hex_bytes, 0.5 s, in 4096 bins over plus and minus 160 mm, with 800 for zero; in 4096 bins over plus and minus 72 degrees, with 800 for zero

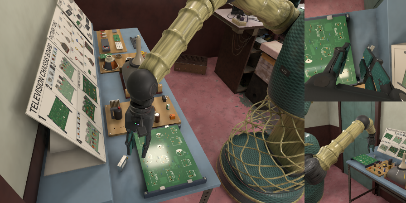R -38 558 414, -7 98 -17, -98 -3 19, 35. Camera 658, 1 65 76, 100 -2 0

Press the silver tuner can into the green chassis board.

7EB9528737AC9D18B1AFF
